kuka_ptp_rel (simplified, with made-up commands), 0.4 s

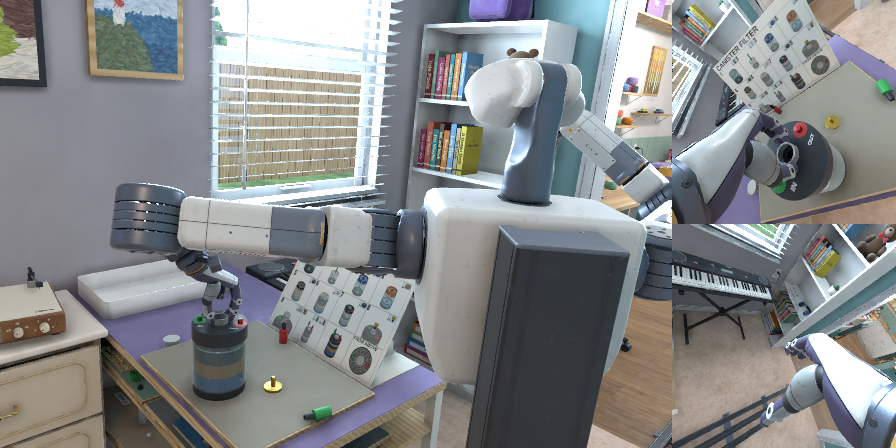R joints 94 35 -56 93 -116 103 -134, 603 -182 490, 0 0 -100, 100 0 0, 96, tips 15 -12 123, 21 106 124, 4 106 125, -13 107 122, -28 104 102. L joints 70 113 -92 106 128 -46 -67, 327 528 188, 1 2 -100, -78 62 1, 29, tips 15 -23 124, 23 -66 125, 6 -67 125, -10 -43 56, -22 -41 51. Torso joints 744. Camera -760 261 710, 97 2 -26, 4 -100 7

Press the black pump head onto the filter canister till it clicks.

R: PTP_REL {A1 -0.19, A2 0.86, A3 0.40, A4 0.93, A5 0.34, A6 0.08, A7 0.11}
L: PTP_REL {A1 -0.24, A2 1.93, A3 3.11, A4 1.98, A5 -1.06, A6 -1.95, A7 2.38}
L: GRIP(13.9)
